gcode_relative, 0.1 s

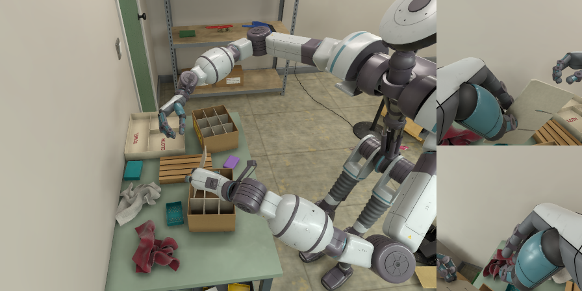R 727 -418 306, 13 88 -46, 99 -15 0, 13, tips 22 41 153, 30 75 155, 6 74 154. L 746 -186 270, -13 -72 -68, -82 46 -34, 0, tips 22 -49 152, 31 -66 154, 6 -67 154. Base. Camera 1051 493 1084, -36 -65 -67, -87 50 -1

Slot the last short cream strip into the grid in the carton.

T1 G91 G1 X-4.1 Y-9.7 Z1.1 A0.0 B0.0 C0.0 S13.3
T2 G91 G1 X-6.4 Y-5.2 Z-4.0 A2.4 B-4.6 C-4.5 S0.0
